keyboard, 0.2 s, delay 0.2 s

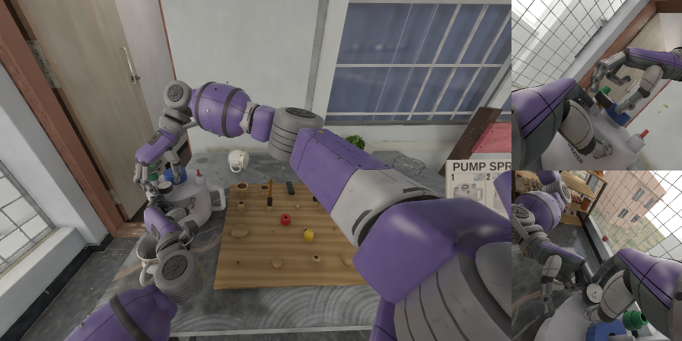R -240 265 379, 0 100 0, -69 0 -72, 45, tips 14 16 125, 24 77 125, 6 76 125, -10 40 66. L -217 311 375, 7 13 99, 98 20 -10, 42, tips 15 -8 125, 15 -86 125, 6 -44 74, -10 -40 66. Base. Head -48 31. Camera 443, 0 51 86, 100 0 0

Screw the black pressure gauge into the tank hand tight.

R> q3 L> x2
